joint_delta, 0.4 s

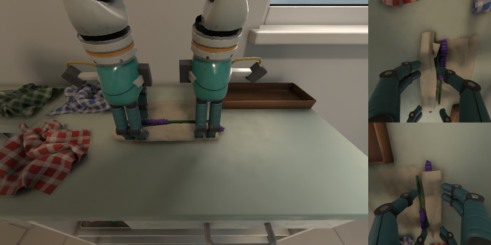R joints 82 37 -82 106 67 -78 -93, 424 -39 852, 19 0 -98, -98 -3 -19, 47, tips 0 -33 146, 12 32 147, -12 31 147. L joints 95 45 -102 113 -107 62 92, 416 93 849, 19 0 -98, 98 -1 19, 34, tips 0 26 146, 12 -25 147, -12 -25 147. Torso joints 486. Base. Head 0 42. Camera 192 0 1049, 74 0 -67, 0 -100 0

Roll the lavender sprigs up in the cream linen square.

R502480498500480488548503t500499500i500501500m500501500 L496501491548416514578501t500500500i500500500m500500500
